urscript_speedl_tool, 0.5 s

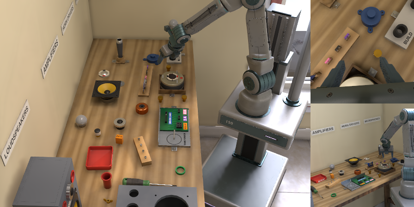R 53 1042 1583, -29 87 41, 81 0 58, 69. Base. Camera 1153, 0 64 76, 100 0 0

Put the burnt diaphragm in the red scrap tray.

speedl(in_tool([-0.153, -0.035, -0.031, -0.11, 0.04, 0.21]), a=5)
rq_move(95)
set_base([0.000, 0.000, 0.000])
